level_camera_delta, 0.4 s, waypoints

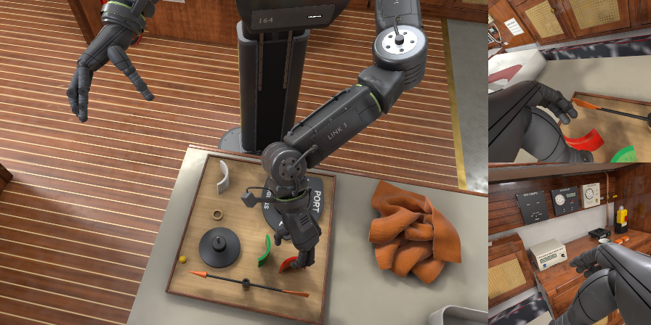R -197 430 375, 30 63 -71, -89 -10 -45, 81, tips 13 -10 103, 18 89 104, 3 90 105, -11 90 102, -24 88 86. L 82 744 251, -18 97 -15, -62 0 78, 41, tips 13 -8 105, 20 -61 105, 5 -62 105, -8 -34 55, -18 -32 50. Base. Camera 842, -1 85 53, 100 1 0

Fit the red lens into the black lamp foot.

R500500500 L497520497500500500478t500487500i500507500m500507500r500500500l500500500
